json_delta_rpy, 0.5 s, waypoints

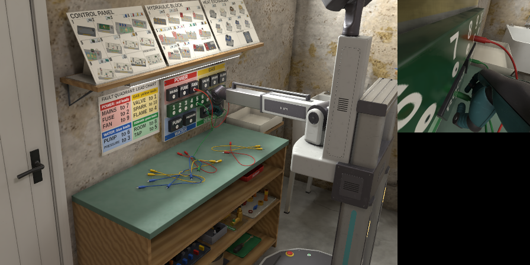R 838 -307 131, 50 15 -85, -8 -97 -21, 10, tips 17 27 104, 17 69 105, 6 35 82, -8 30 74, -18 31 66. Base. Camera -435 1900 1027, 48 -79 -37, -85 -53 2

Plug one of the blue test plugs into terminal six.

{"arm": {"position": {"x": -52.5, "y": 5.5, "z": 31.2}, "rotation": {"roll": -0.5, "pitch": -0.3, "yaw": 4.0}, "grip": 0.22, "thumb": {"thumb_x": -1.0, "thumb_y": -6.0, "thumb_z": 1.0}, "index": {"index_x": -0.8, "index_y": 6.4, "index_z": -0.3}, "middle": {"middle_x": -0.3, "middle_y": 1.5, "middle_z": 3.9}, "ring": {"ring_x": -0.1, "ring_y": 1.7, "ring_z": 3.8}, "little": {"little_x": -0.6, "little_y": 1.7, "little_z": 5.6}}, "base": {"forward": 0.3, "left": -0.1, "turn_left": 0.0}}
